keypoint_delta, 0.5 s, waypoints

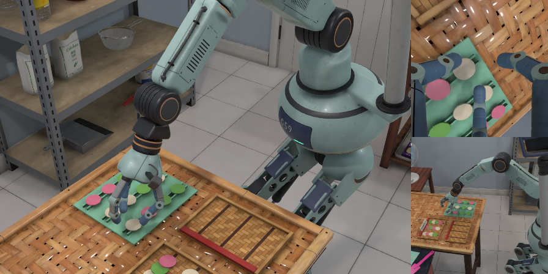R -168 783 807, -27 90 -35, -96 -22 18, 51, tips 0 -33 146, 29 17 146, -29 17 146. Base. Camera 853, 0 58 81, 100 0 0

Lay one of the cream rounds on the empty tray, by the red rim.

R499527500496498500505500499t500500500i500501500m500500500 B500500500
